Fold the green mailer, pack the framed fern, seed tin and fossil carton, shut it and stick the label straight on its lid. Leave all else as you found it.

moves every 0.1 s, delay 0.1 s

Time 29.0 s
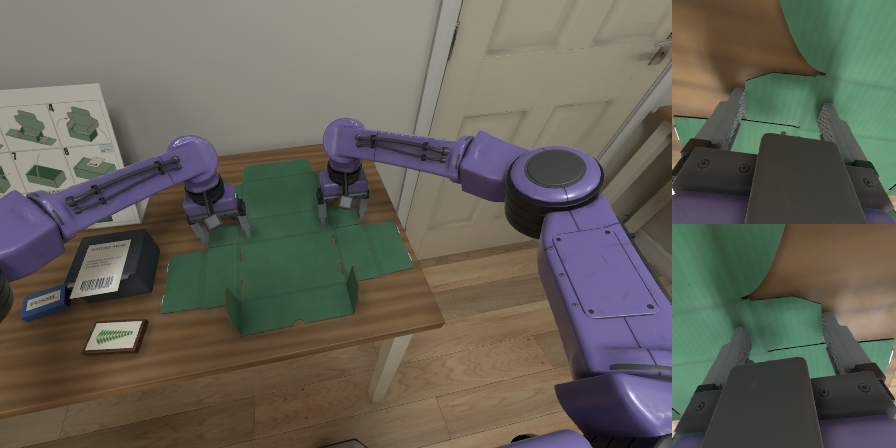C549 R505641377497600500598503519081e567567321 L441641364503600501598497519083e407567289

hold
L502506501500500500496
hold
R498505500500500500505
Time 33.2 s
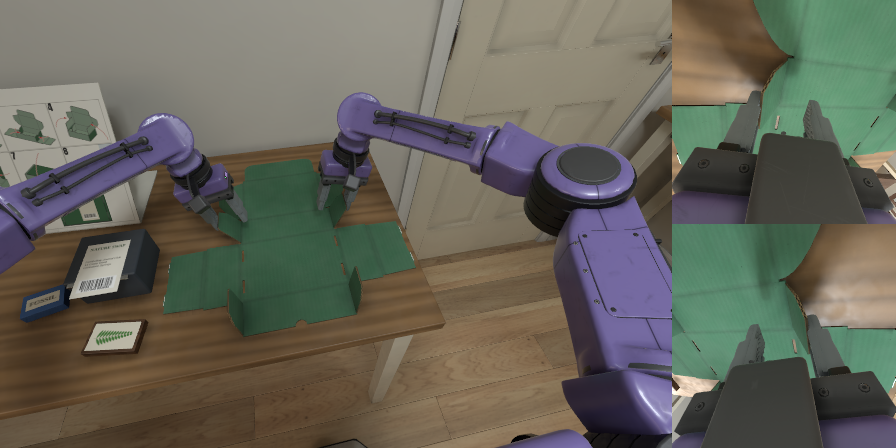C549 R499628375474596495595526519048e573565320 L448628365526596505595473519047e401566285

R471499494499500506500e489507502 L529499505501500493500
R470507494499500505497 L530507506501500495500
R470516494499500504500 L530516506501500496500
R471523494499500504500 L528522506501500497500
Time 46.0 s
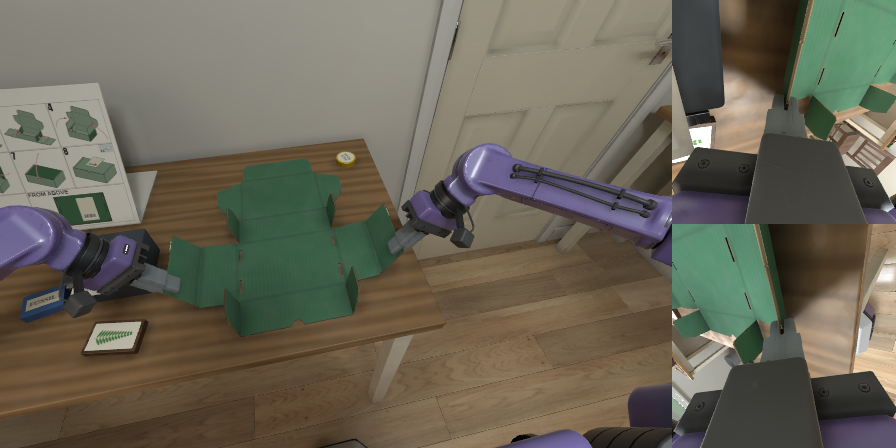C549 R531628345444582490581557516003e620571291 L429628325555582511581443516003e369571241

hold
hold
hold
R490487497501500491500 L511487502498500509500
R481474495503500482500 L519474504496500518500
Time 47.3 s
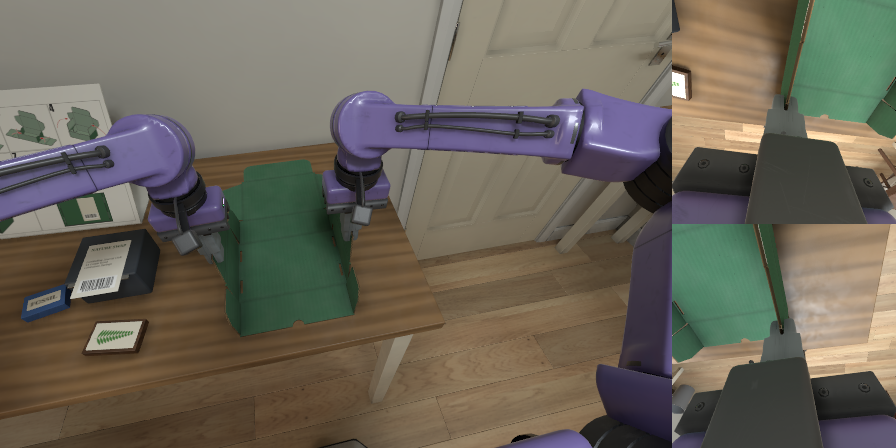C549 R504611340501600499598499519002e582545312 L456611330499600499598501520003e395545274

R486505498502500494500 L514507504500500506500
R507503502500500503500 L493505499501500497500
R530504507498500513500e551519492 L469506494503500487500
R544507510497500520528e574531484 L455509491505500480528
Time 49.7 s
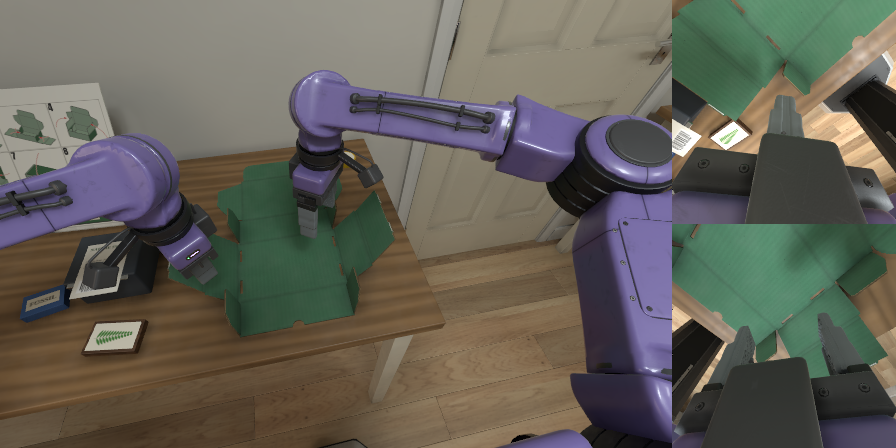C549 R492611347496600498524503597072e572557318 L453610314502600508561505421000e382554264

R475557494503458496500e474537509 L518547456501543508500
R481563495502468498503e481540507 L515554462500535505500
R488556497501480499500e489534504 L510549473500523503500
R494544498e494526502 L506539484
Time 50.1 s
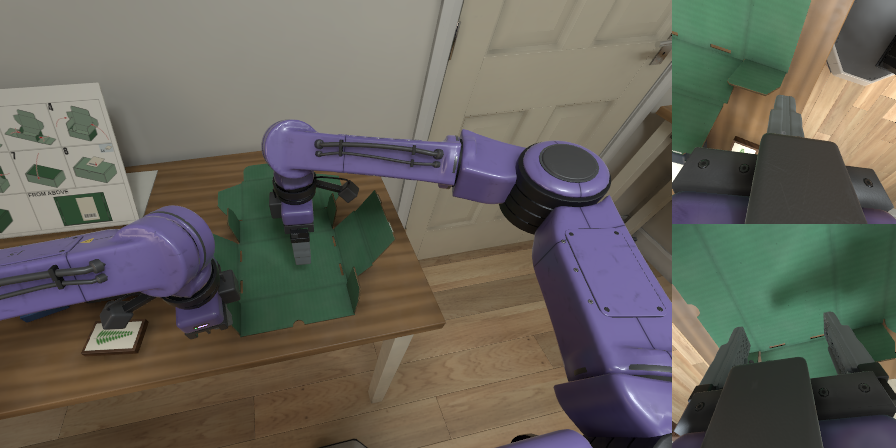C549 R485629345500600499485501599084e565568321 L458625302498600508523509403000e382562266

R498526499e498517501 L503524492500505500500
R499513499
hold
hold
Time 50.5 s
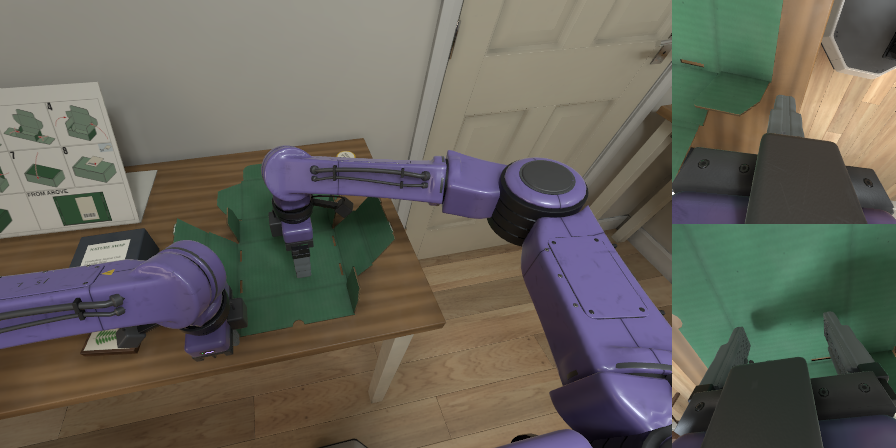C549 R484635345500600500481500598084e564572321 L459631300498600509519509402000e381565267

hold
hold
R500508500 L500507503
R500516500 L499513507
R500523500 L498509512
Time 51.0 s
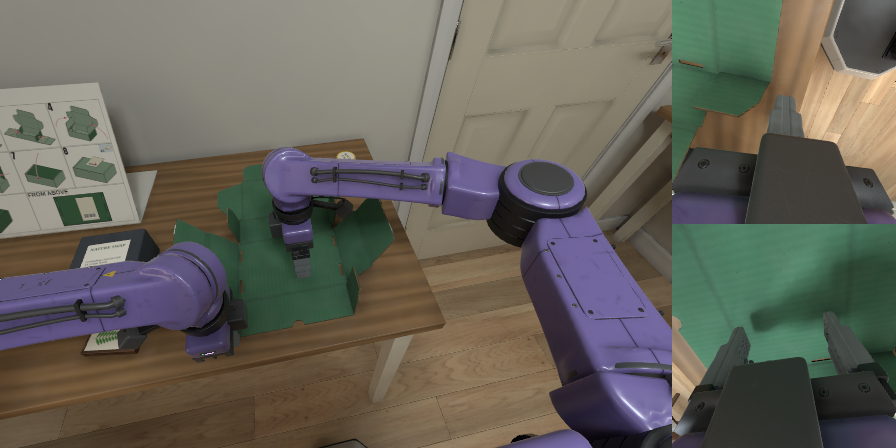C549 R484636345500600500481500598084e564573321 L459632301498600509519509402000e382566267

R500525500 L497499517
R500519500 L497486519
L496479521
L496476526
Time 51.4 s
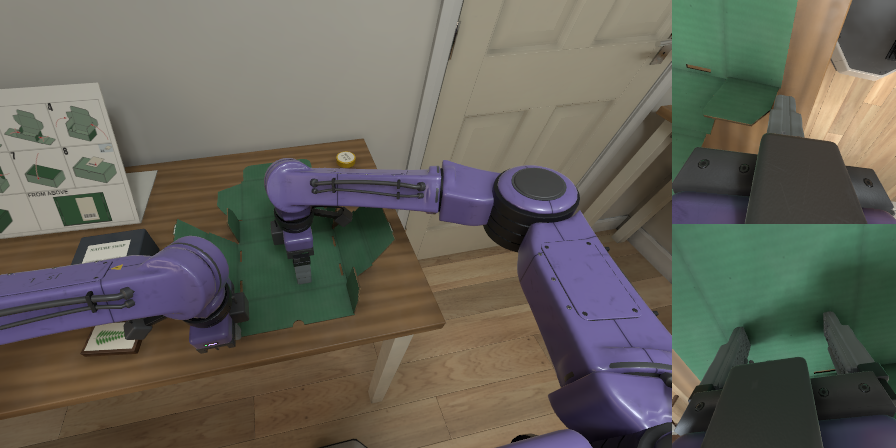C549 R484641346500600500481500598084e563575322 L458632305498600508519509402000e382565268

L495477534e506491506
L495481541e510496511
L495487545
L494496546
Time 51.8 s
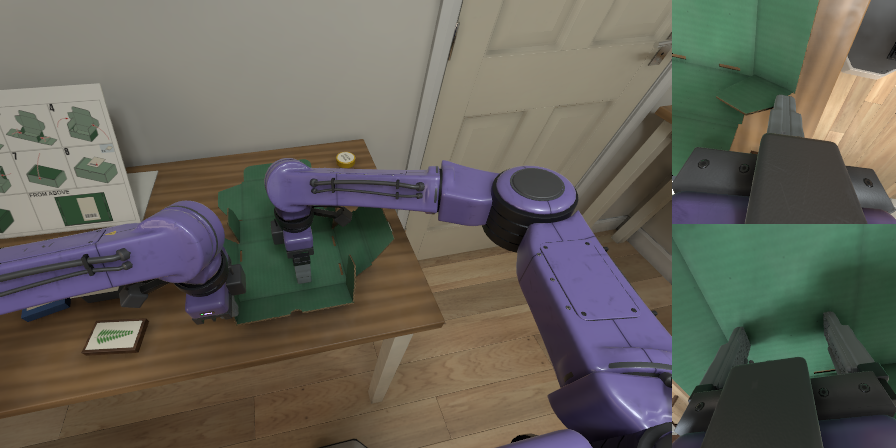C549 R484641347500600500481500598084e563575322 L457624315498600508519508402000e385563271

L493504543
L493509537
L494511529
L495503519e503504504
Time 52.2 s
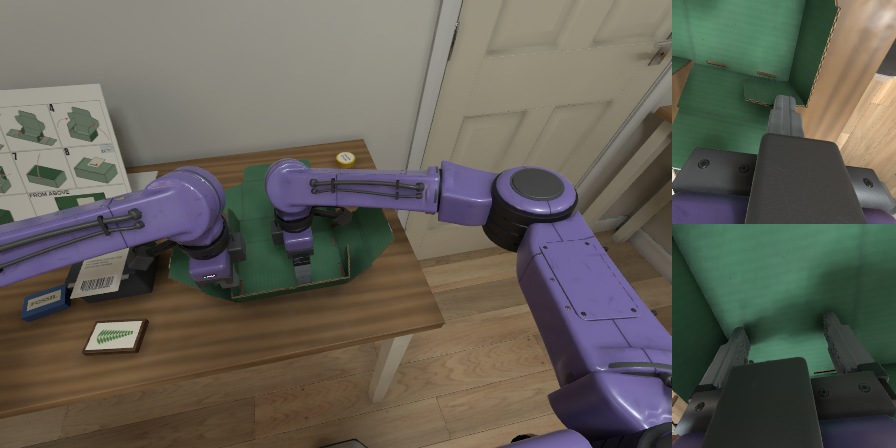C549 R484641346500600500481500598084e563575322 L455624326498600509519509402000e387564275

L496492511501500500500e501500501
L495480513504500501500
L493471522506500501500
L489474542508500502500
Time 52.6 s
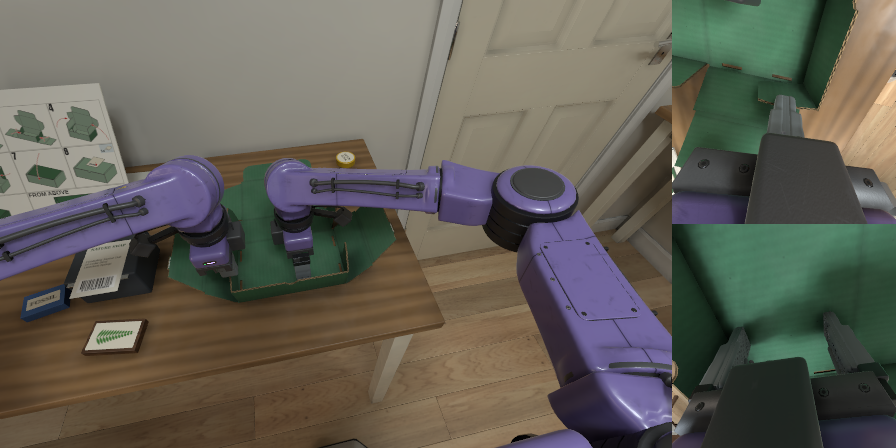C549 R484641346500600500481500598084e563574322 L454621330498599510519511402000e388562275

L486481561510500502500e513500513
L483491577511500502500e519509520
L481499584511500502500e524514524
L480507586510500502500e528515525
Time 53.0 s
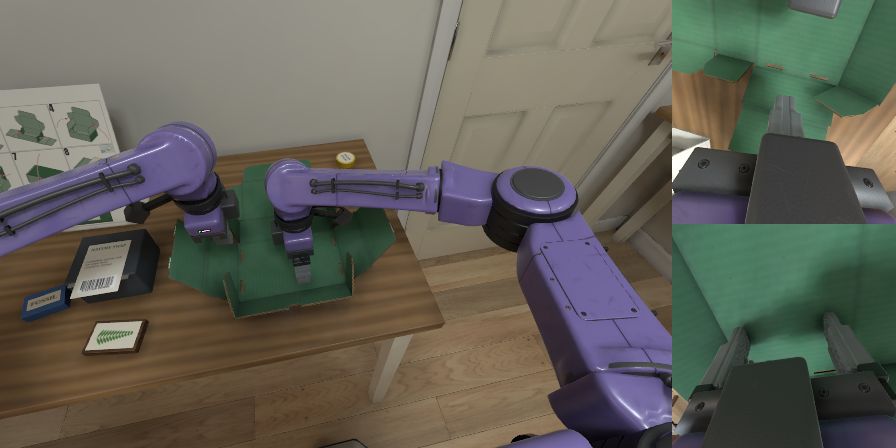C549 R484641346500600500481500598084e563575322 L450615348496598520519520404000e393563279

L481514584511500502500e531517526
L483529573510500502500e528524522
L487543560509500502500e525528518
L490546541e517527513
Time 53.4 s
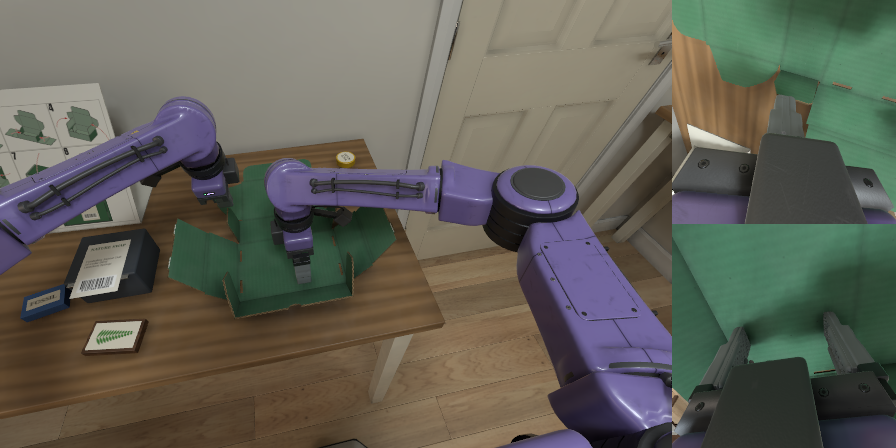C549 R484641346500600500481500598084e563574322 L445619372494596529518530406000e402569287

L494540525
L497527512
L499515505502500500500
hold
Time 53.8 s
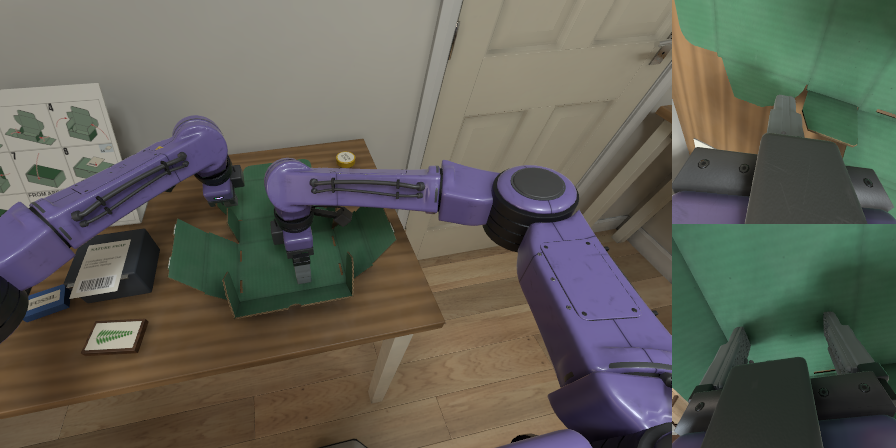C549 R484641346500600500481500598084e563574322 L443630379494594533518533408000e405574289

hold
hold
hold
hold
L500502502
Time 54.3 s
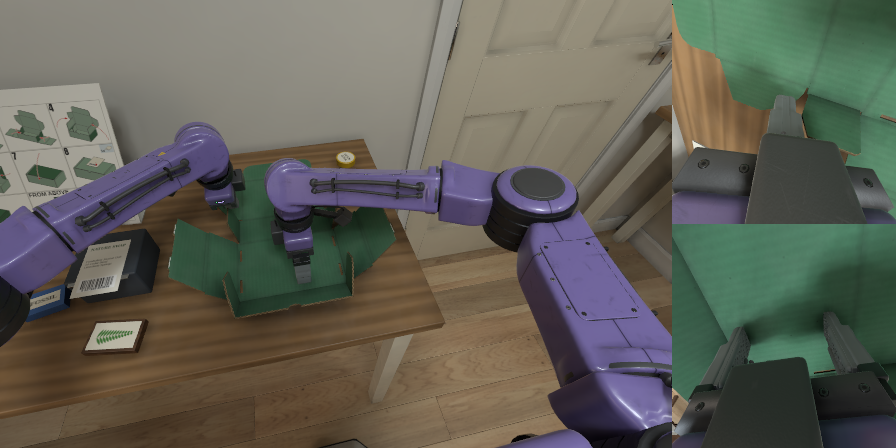C549 R484641346500600500481500598084e563574322 L443631380494594534518535408000e405574289

L499503503
hold
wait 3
L500508499
L501512496499500500500
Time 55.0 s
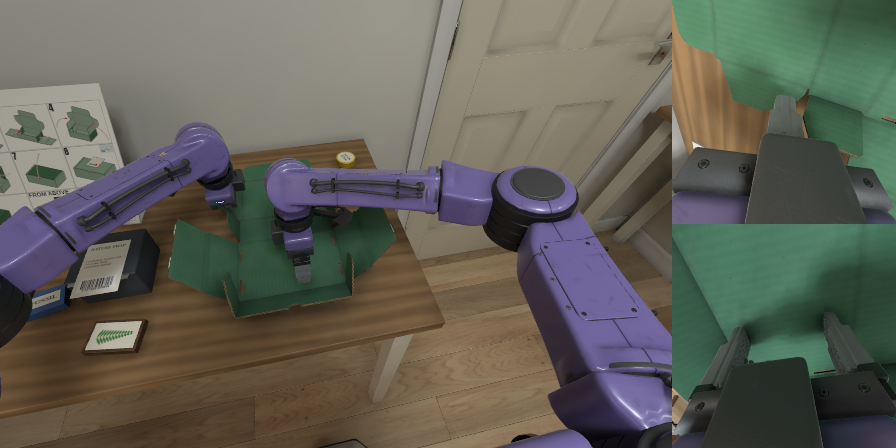C549 R484641346500600500481500598084e563574322 L443631380494594534518535408000e405575289

L502508491
L503498487
L503486484
L504480480e486491492
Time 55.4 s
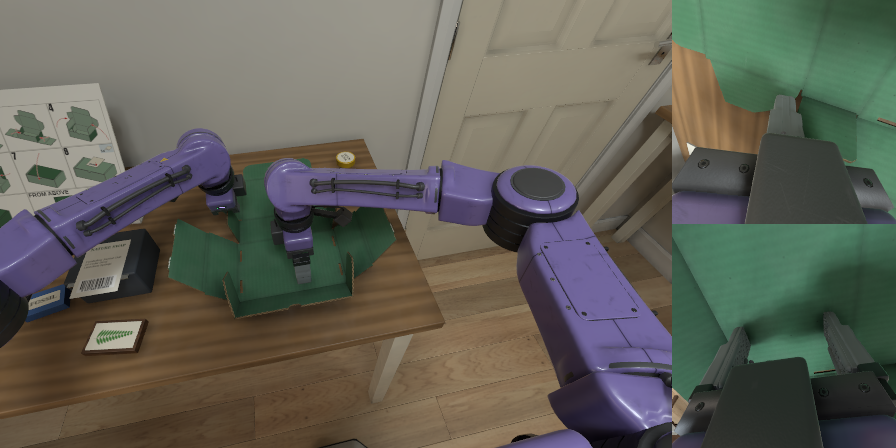C549 R484641346500600500481500598084e563574322 L444633377494594534518534408000e403574287

L506477475
L509477470
R500511500500500500500 L512480465
L514486460
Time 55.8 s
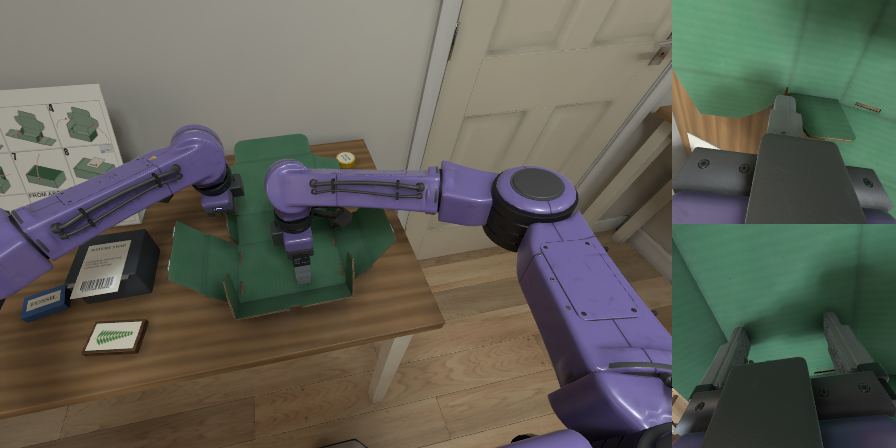C549 R484641346500600500481500598084e563575322 L445626370493594534518535408000e398570284

L513494459e483492486
L511502461e485496487
L508508467e487501489
R500509501 L506512473
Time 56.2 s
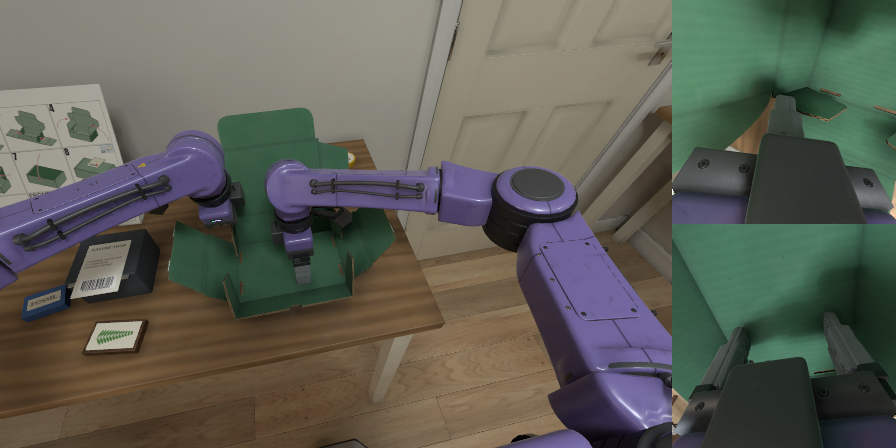C549 R484641346500600500481500598084e563575322 L449622358493594535518535408000e392568280

R500502501e501502500 L504514483
R500490502500500500483e502497500 L502516491
R503468500e505486500 L501514497
R508446495500500500460e514472498
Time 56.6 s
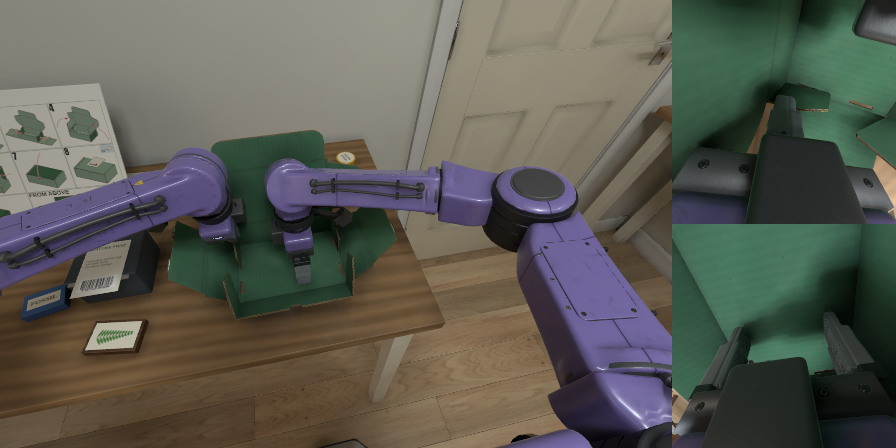C549 R484640346500600500481500598069e564574322 L450624352493594535518535408000e391568278

R519437484500500500474e525464496
R532443474500500500490e539464492
R545459468e549474489
R553474468e557483485
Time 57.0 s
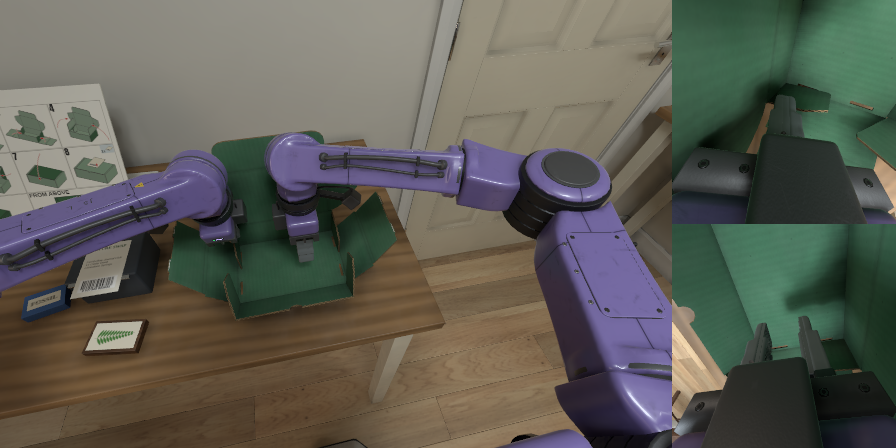C549 R490623341500600500481500598033e574564320 L450625352493593535518536408000e391568278

R554490478e554494484
R547501491e546501485
R533509503e530506490
R518513511e513508496
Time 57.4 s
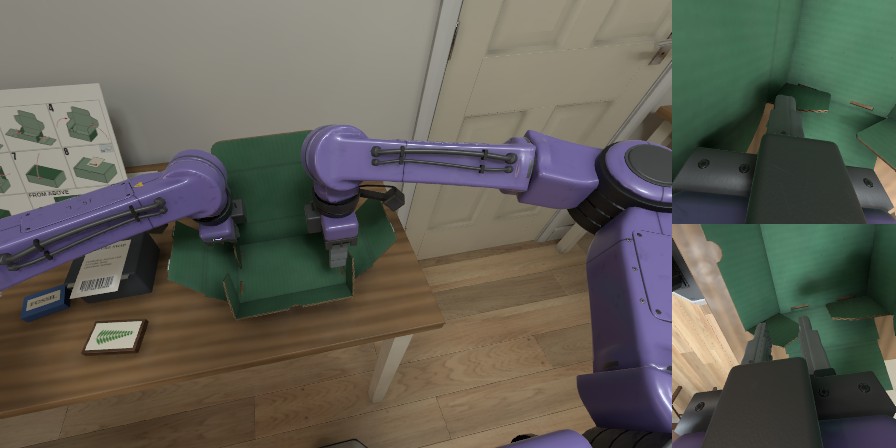C549 R505618334499600501481499598033e588563315 L450624353493593535518536408000e391568278

R505512518e501508501
R497510524e490507505
R493509530e487506506
R490512533e481508508
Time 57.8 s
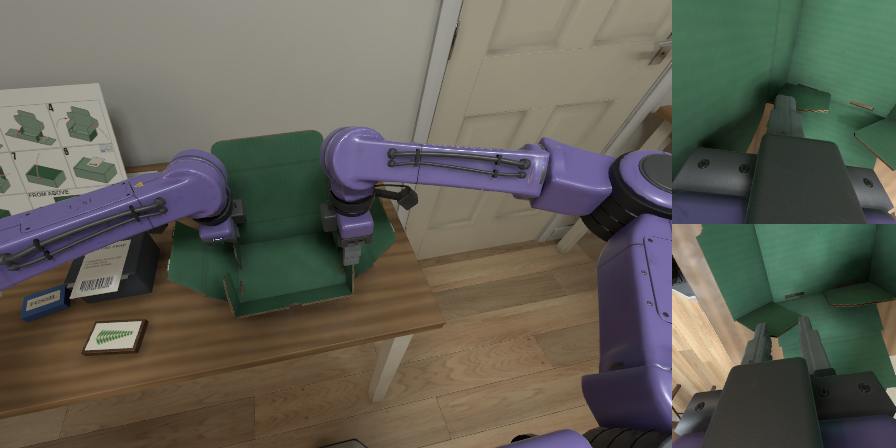C549 R507621339500600500481500598033e587565316 L450625353493593535518536408000e391568278

R489515533e480510508
R489518529e482511507
R491518522e487512505
R494518514
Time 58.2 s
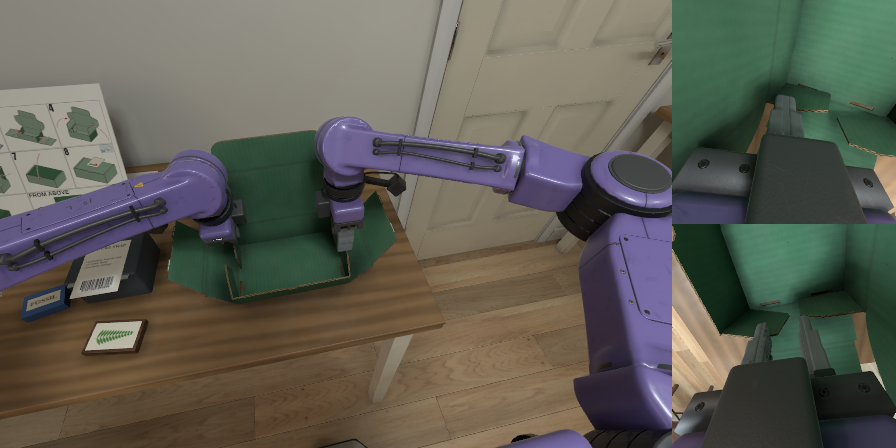C549 R504624349500600499480501598032e582567318 L450625353493593535518536408000e391568278

hold
hold
hold
L501512498497500500500
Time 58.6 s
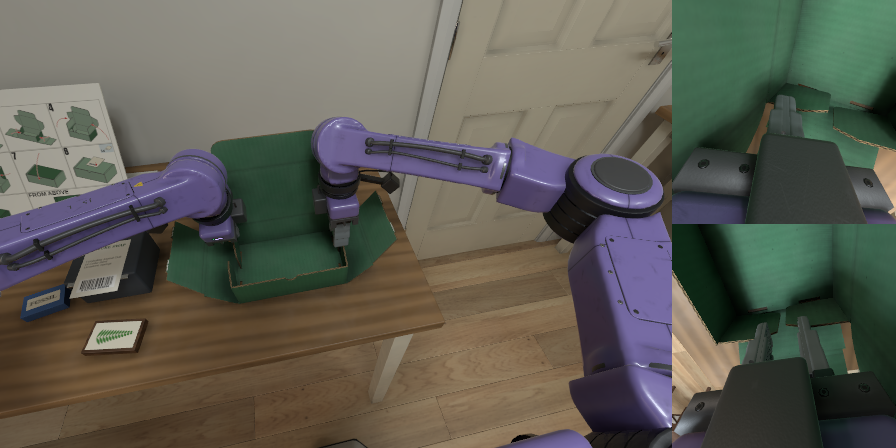C549 R504626351500600500480500598031e580568319 L450624353493593535518536409000e391568279

hold
hold
L501504498
L502494497497499499500
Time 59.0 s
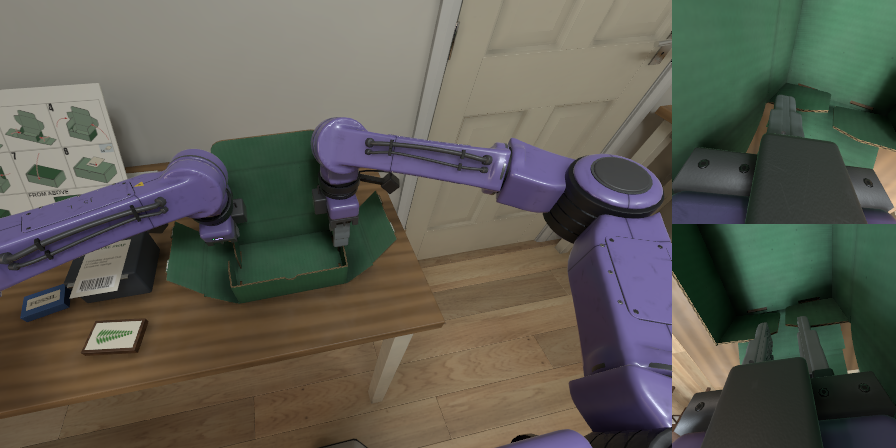C549 R503626351500600500480500598031e581568319 L450624353493593535518536409000e391568279

L502480493497493496500
L502466489498485493500
L499462486499473488500e493479490
L497469483499463484500e490483487
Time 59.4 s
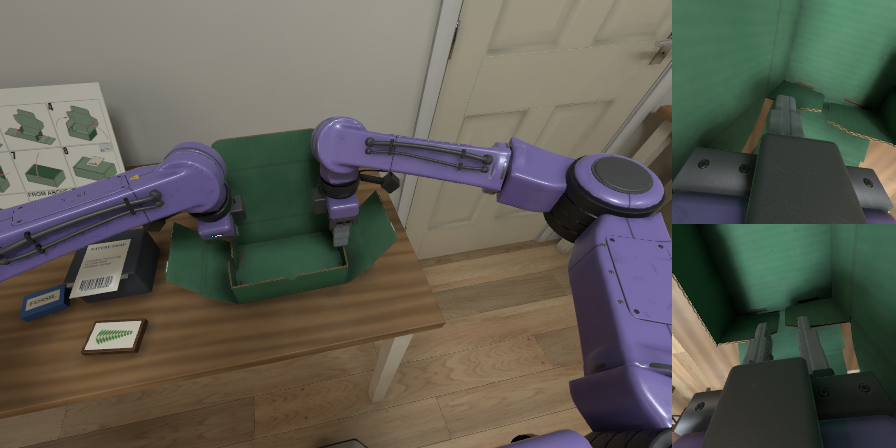C549 R503625351500600500481500598031e581568319 L451618350494594533527533410000e390563277

L492481485498456480500
L488489488498452479510
L478495492497450479507
L469498494496450479500e481498476
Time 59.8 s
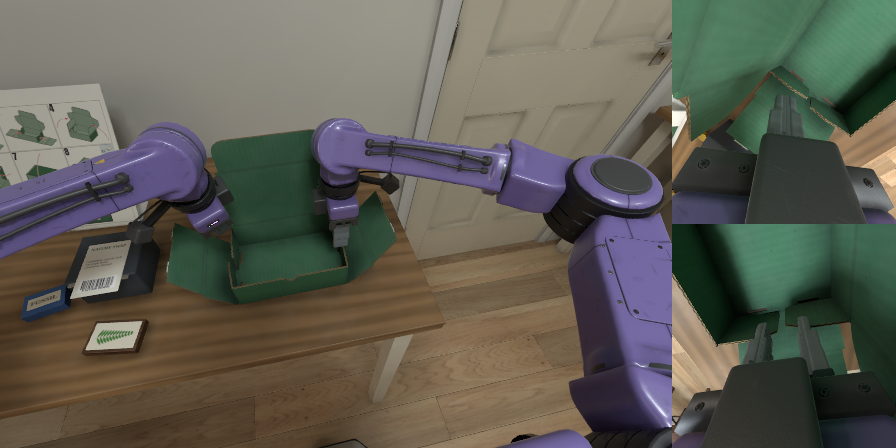C549 R503626351500600500481500598031e581568319 L448612345499595530569523431010e386560272

L458500495495450479509e478501471
L450500495495450479519e476505467
L443501495495451478500e474508461
L440502494495453476508e473512456
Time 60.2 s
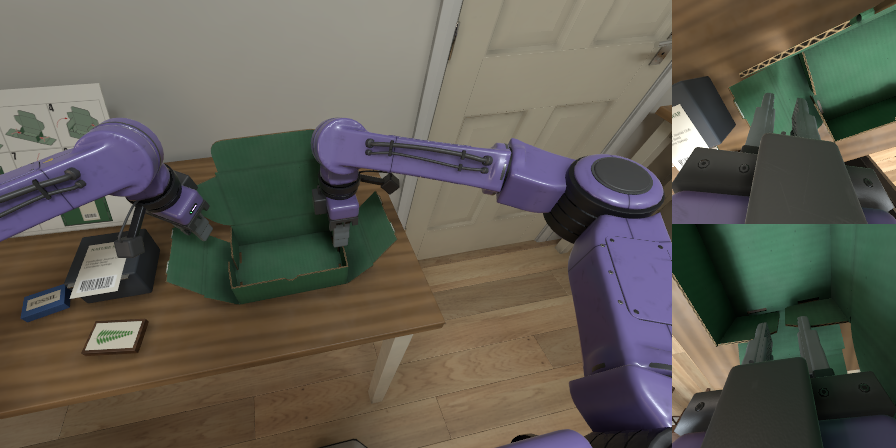C549 R503626351500600500481500598031e581568319 L436611343505596526597501476023e379560263

L446503494497462474500
L456507495500473474505
L471523497502485474500
L486540500503493476504
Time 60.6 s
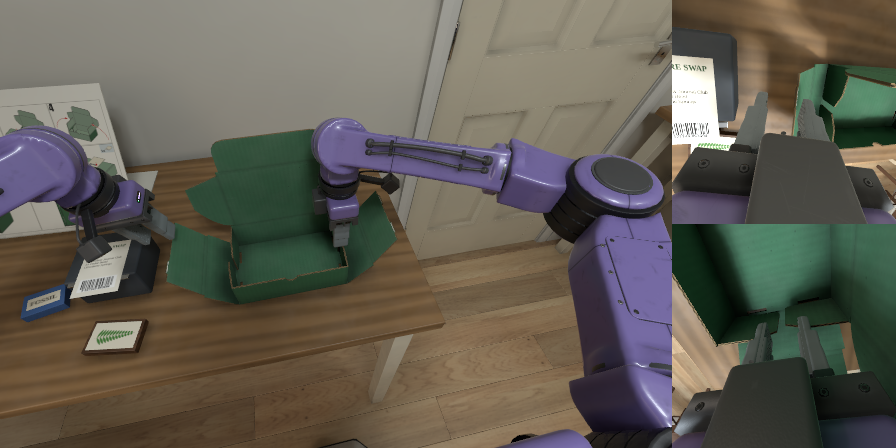C549 R503626351500600501481499598031e581568319 L420612341520594528596475515036e372565249

L509549504503497479500
L529546508503499483507
L542526511503500486500e503514512
L547505511503500487507
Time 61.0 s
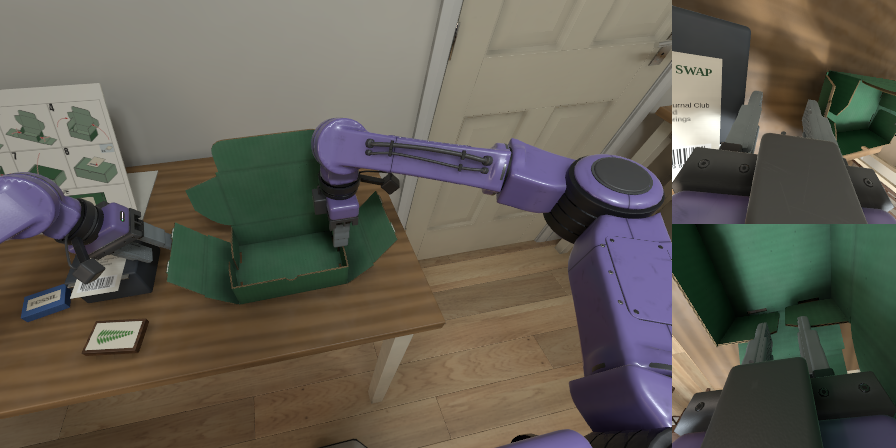C549 R504626351500600501481499598031e581568319 L423625342539586532587454518047e371571248

L547492511503500488500
L545491510503500489500
L544498510503500490500
L542505510504499491496
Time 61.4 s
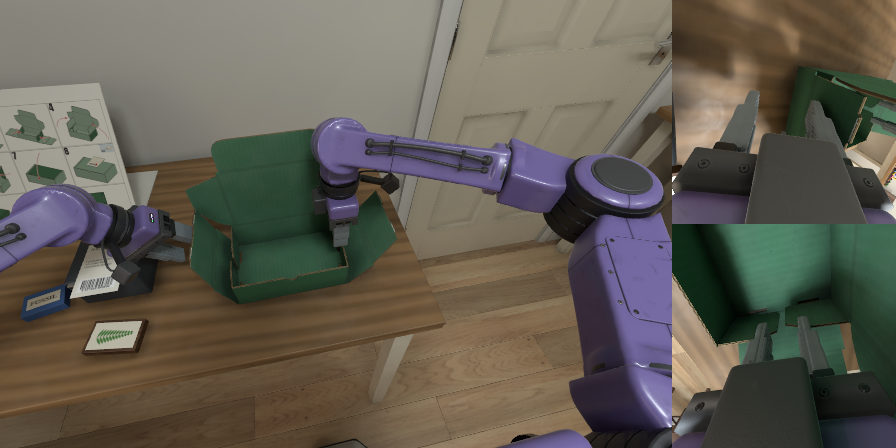C549 R503626351500600501481499598031e581568319 L437624345549580535581443516054e373572252

L541507510505498492500e506507515
L540506509505497495507e506505515
L536507508505496505500e510498521
L532509507504495518497
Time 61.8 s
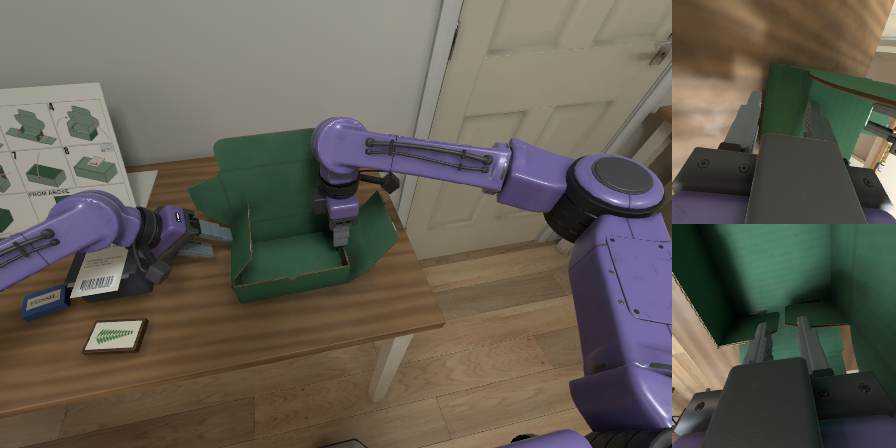C549 R504625351500600501481499598033e581568319 L449625347554574539576436515056e375573257

R501509500 L523513504505494529500
L514520502506493536494
L507525502506494542500e531477542
L501528502506495545495e538479546
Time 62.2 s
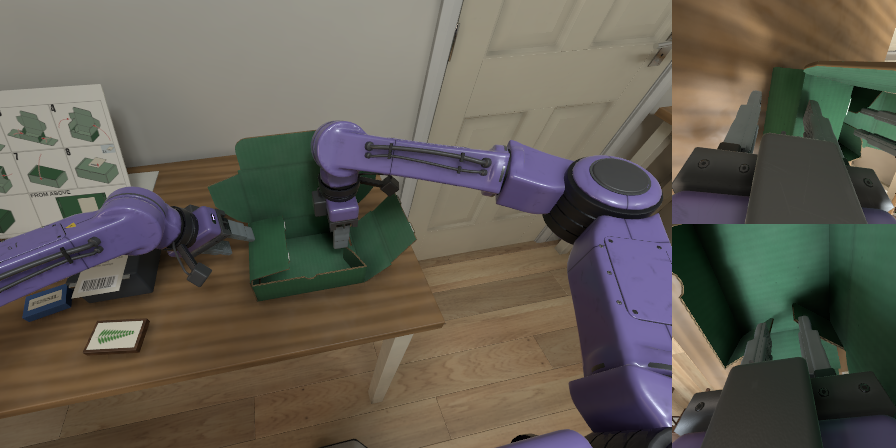C549 R503627352500600501481499598033e581569320 L455626349532582548588456517048e380566266

L499535502503497545500e545482549
R500503505499500500500 L499503506500500501500
hold
R500503505500500500500
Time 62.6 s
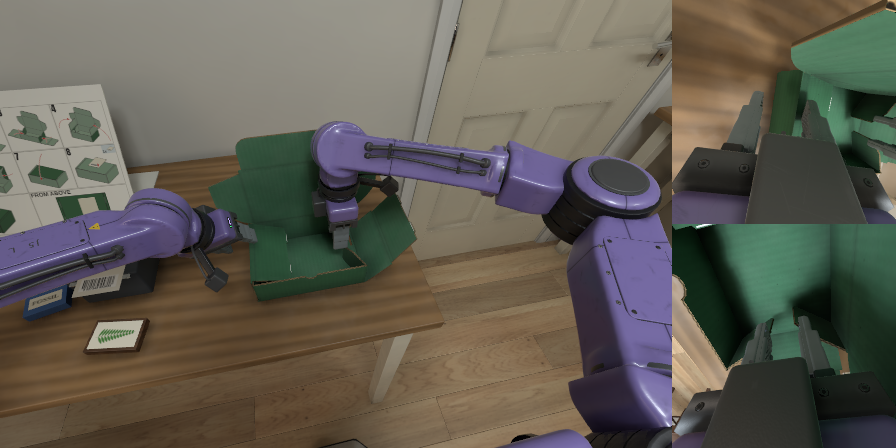C549 R503627351500600500481500598033e581568320 L456625348524583551591463517045e381565267

hold
hold
R500503501 L498504502
hold
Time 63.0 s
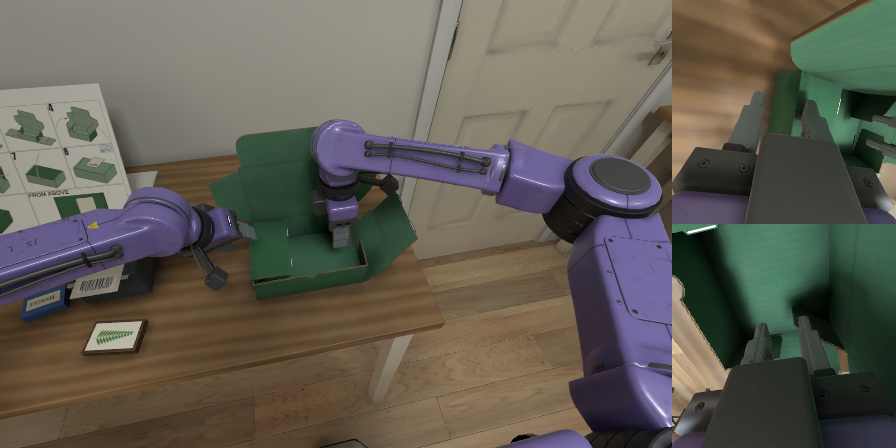C549 R503626351500600501481499598033e581568319 L456624349524583551591463517044e381565266

hold
hold
hold
hold
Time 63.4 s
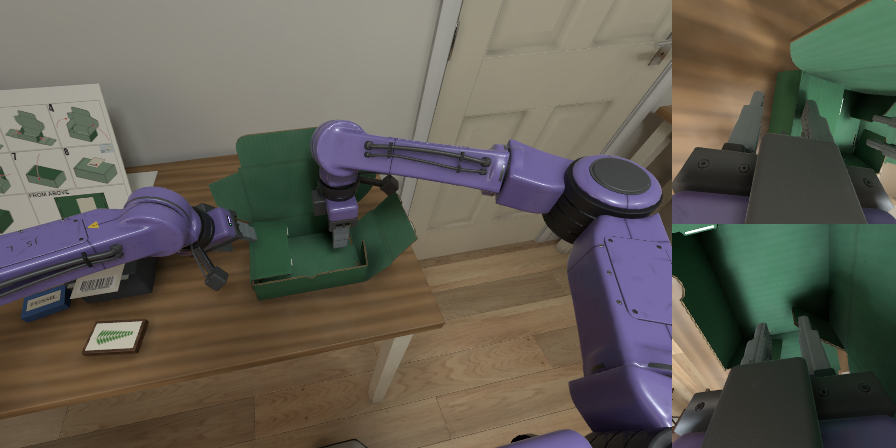C549 R503627351500600501481499598033e581568319 L456624349523583551592464517044e381565266

hold
hold
R500497501 L498505502499499501509
R499492501499500500505
R496490499 L499505502
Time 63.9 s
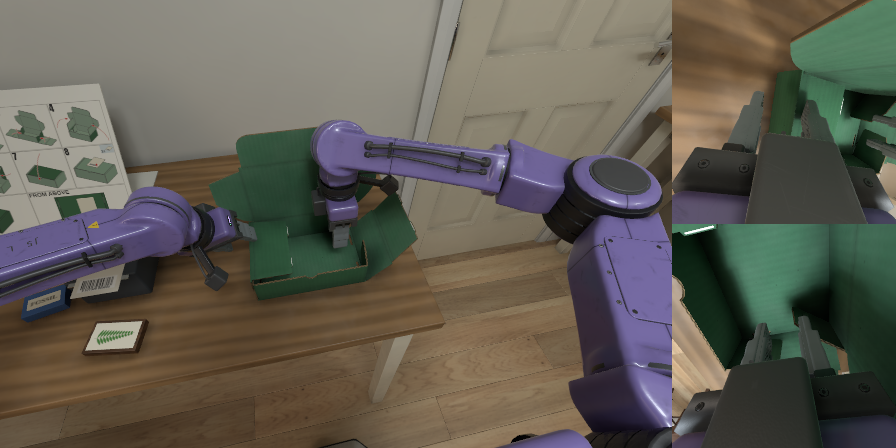C549 R503626351500600501481499598033e581568319 L455624349523583551592464517054e381565266

R491493496499500500516
R482498492 L499504502500500502500
R475507490499501500526
R475523491e481511505 L499504502
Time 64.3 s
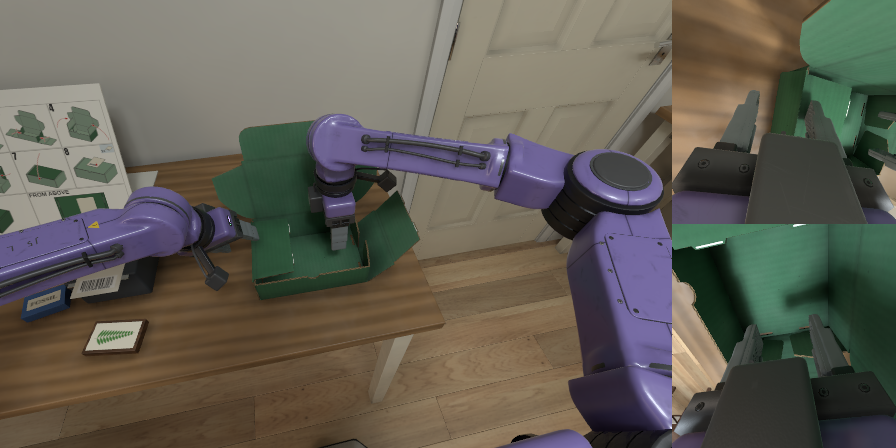C549 R500624350500600500481500598068e577566319 L456624349523583551591464517053e381565266

R480539494500500500504e483522505
R487547497500500500500
R493548498
R497540500
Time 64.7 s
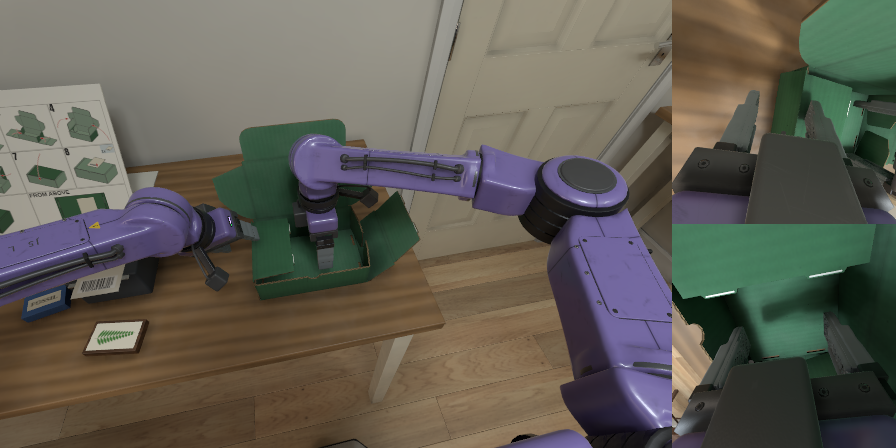C549 R494635348500600500481500598084e573572321 L456624349523583551592464517053e381565266

R499532500 L500504502499500500494
R500520501 L504503503498501494500
L509502503497502486500
L513506505496503480504
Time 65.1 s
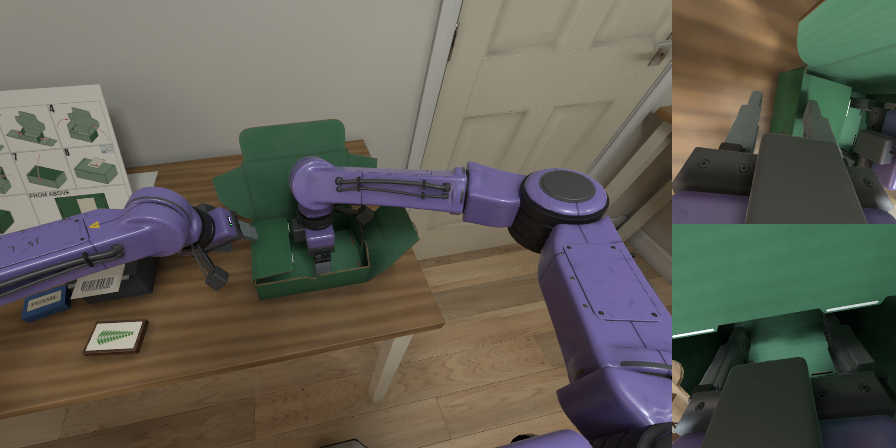C549 R493641348500600500481500598084e572575322 L456624349526582551591461517047e380566266

L519508506497503479510
L521511507496502489500e505513509
L520514507496501502497
L515518506498499517500
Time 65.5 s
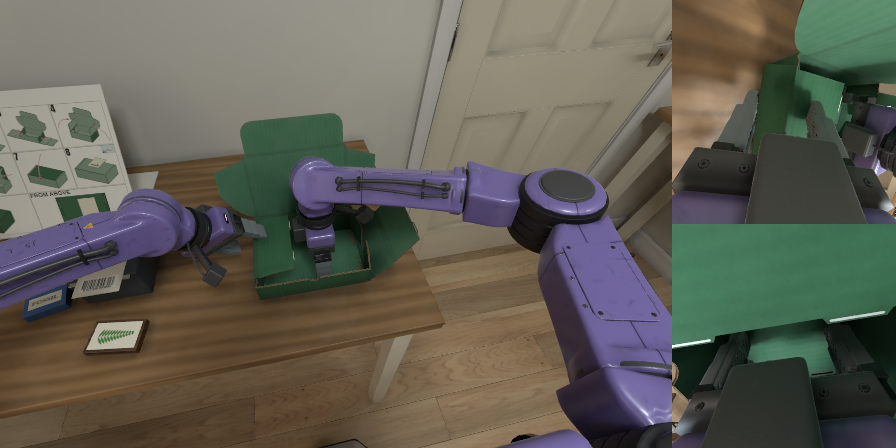C549 R494641348500600500481500598084e572575322 L461626350542578547583446516057e381569267

L509521505501497528491
L505524503504496538500
L500522503505495543494e548475542
L495519503505496543500e550478539
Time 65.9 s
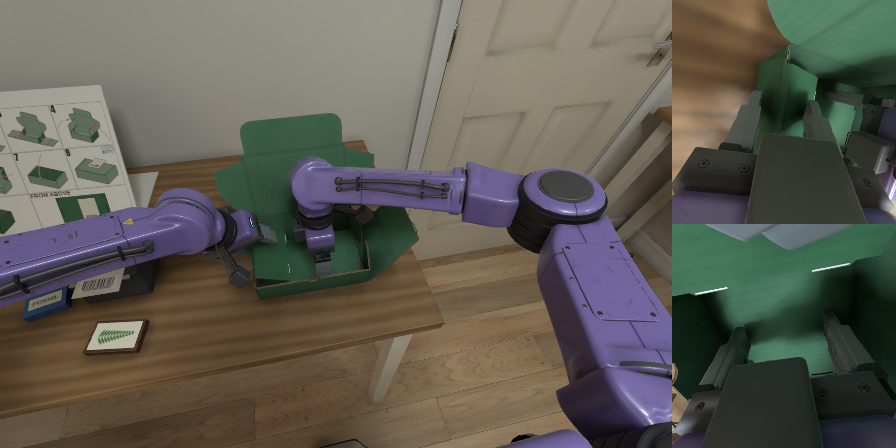C549 R493642348500600500481500598084e571575322 L465630350519585548593469517047e390563278

L491523502503497540490e550485535
R499514501 L487526501501499532500
L484529501499499523490
R499514501 L482530500498499516490
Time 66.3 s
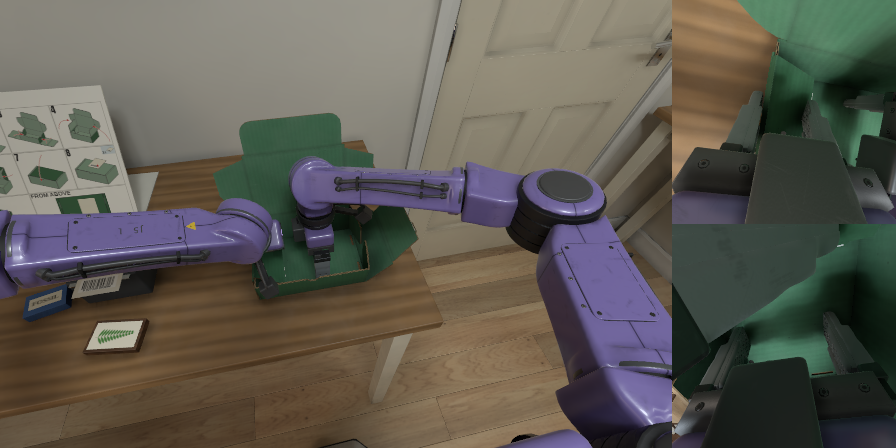C549 R493641349500600500481500598083e570575323 L465630351489582556598501519047e400557286

L480530500497498511490
R498504505 L498504505499500499500
hold
hold
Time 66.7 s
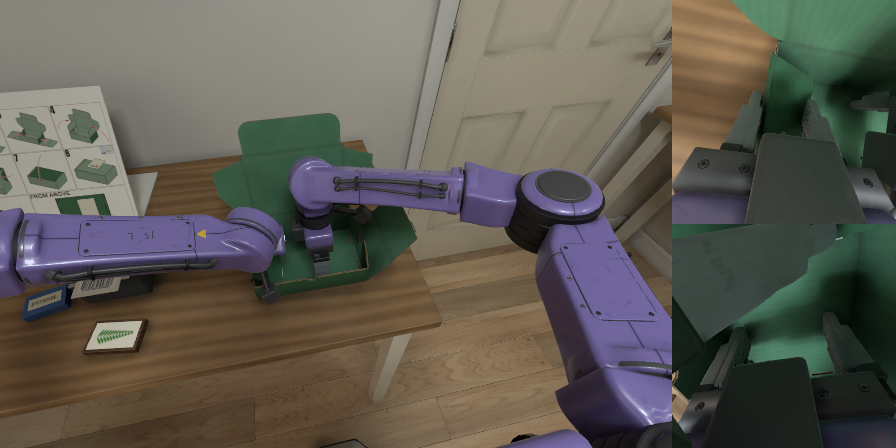C549 R492641349500600500481500598083e570575322 L464630351488581558598502518047e399557284

R498504504
hold
hold
R500504502
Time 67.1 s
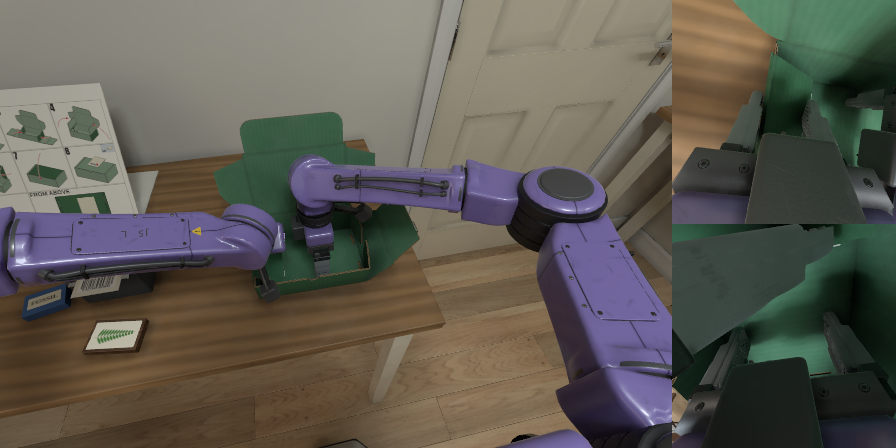C549 R493641349500600500481500598084e571574321 L465629350490581557599500517046e400556284

R500503502 L498504503
R501498501
R503489501500501501500
R507472501
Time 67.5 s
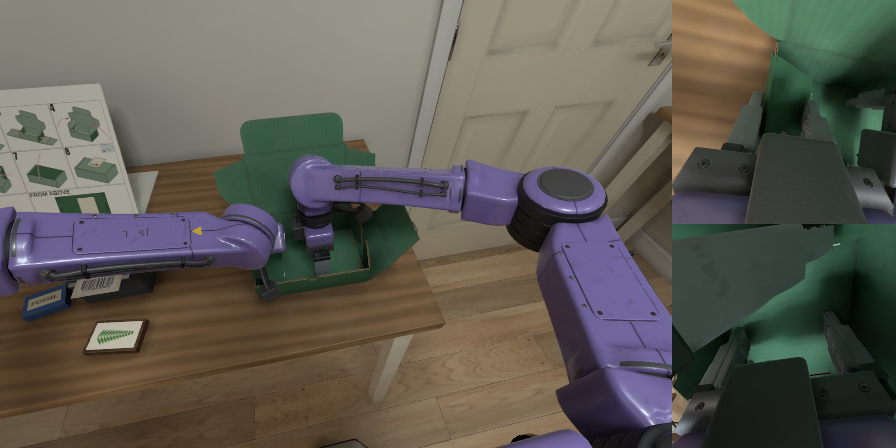C549 R493641348500600500481500598084e572574321 L466630350490581557599500517045e401556284

R512453502e514478497 L498504502498499503490
R520447504500501500500
R528452507 L497504501
R539467509
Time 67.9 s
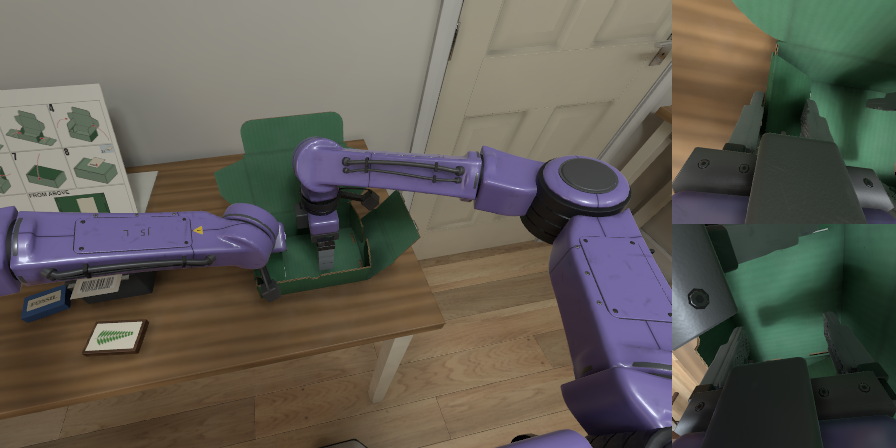C549 R497628349499600500482500598084e577567320 L466630351490582557599500517043e401556284

R548480511e538493488 L497504501499499503500
R547494510e537503488
R539504509e530508490 L497504501499499503490
R525511506e518507494 Le503504503
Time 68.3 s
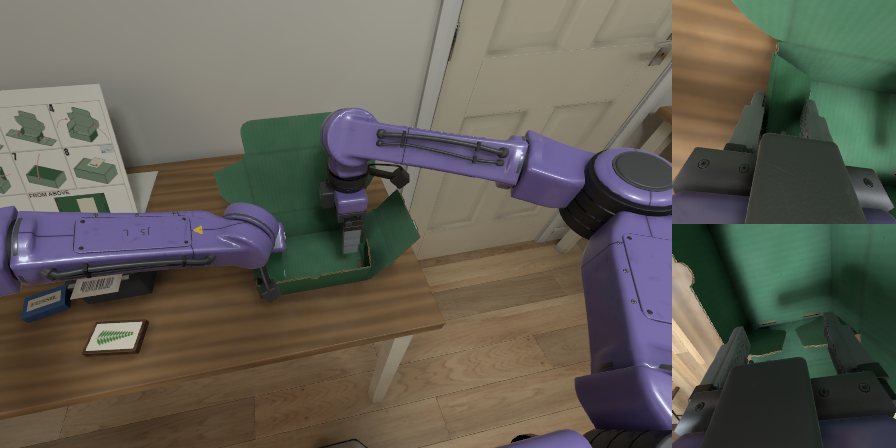C549 R510622352499600500483500599084e588566316 L465630350490582557599501517042e401556283

R513513503500500499489
R504511501
R500509501500500500486
R498510501 L498504501499499502490
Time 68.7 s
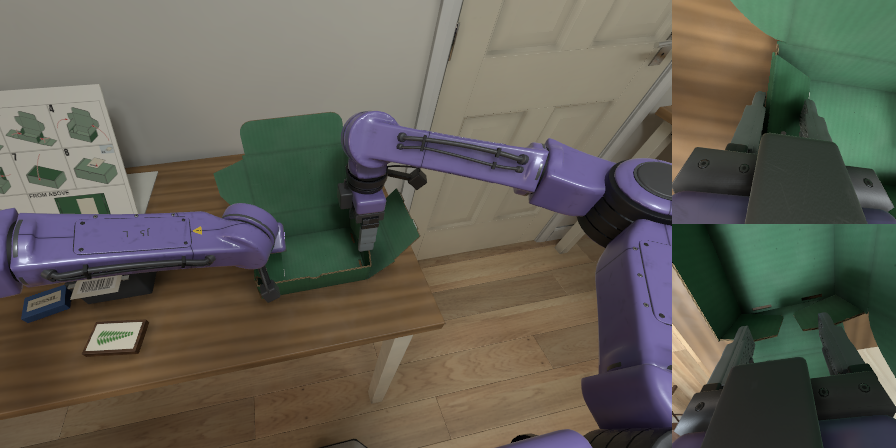C549 R515624352500600500483500599064e590567315 L465630351490582557599500517040e401557284

R497512502500500500489
R496514502500500500500
R496516504
R497517504 L499504502499499503490
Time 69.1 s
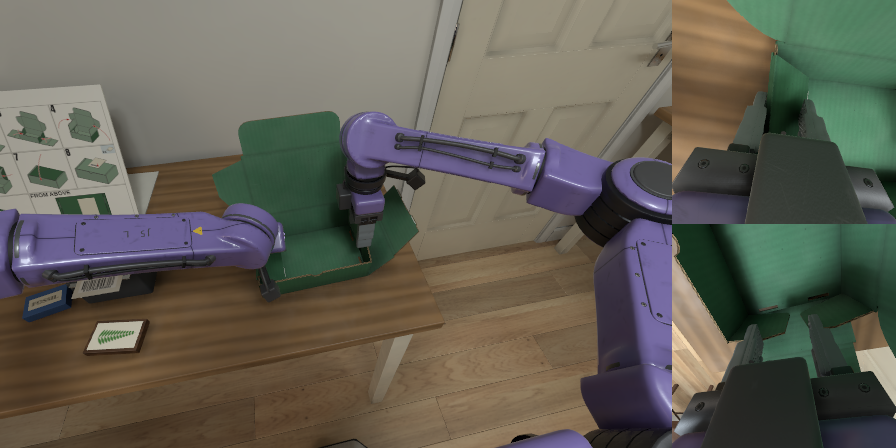C549 R514624353500600499483501598053e589567317 L465630351490581557598500517038e401558284

hold
R500518504
R500517504
hold
